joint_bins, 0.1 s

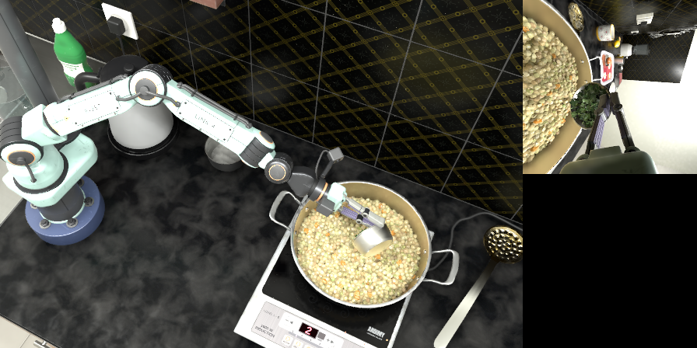R joints -46 63 -41 68 2 -10 116, 640 237 233, 94 14 -31, 27 26 93, 3. Camera 736 -258 1144, -30 44 -85, 84 55 -2

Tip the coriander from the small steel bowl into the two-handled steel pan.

124 131 125 133 136 116 124 0
